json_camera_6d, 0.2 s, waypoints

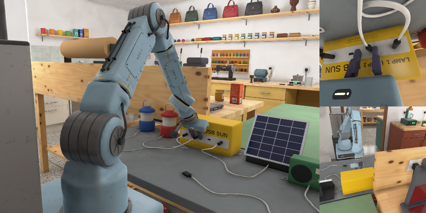R 147 122 1054, 32 77 56, -77 -14 63, 27. Base. Camera 379, 2 -98 -18
{"arm": {"position": [0.147, 0.122, 1.054], "rotation": [-0.559, 0.625, -0.545, -0.767, -0.138, 0.627], "gripper": 0.027}, "base": [0.000, 0.000, 0.000]}

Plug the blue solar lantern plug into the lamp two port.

{"arm": {"position": [0.136, 0.109, 1.036], "rotation": [-0.508, 0.633, -0.584, -0.813, -0.128, 0.568], "gripper": 0.027}, "base": [0.000, 0.000, 0.000]}
